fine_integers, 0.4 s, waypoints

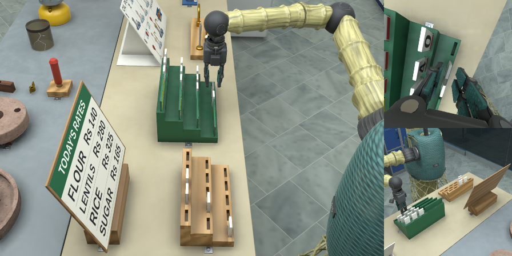R 623 -489 100, 0 0 -100, -98 -20 1, 30. Camera 459 763 1027, 14 -72 -68, -98 -21 2
62343,-48923,10012,24293,-19829,-23,3046

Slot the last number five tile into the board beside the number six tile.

62087,-42981,14722,24272,-19808,-49,3046
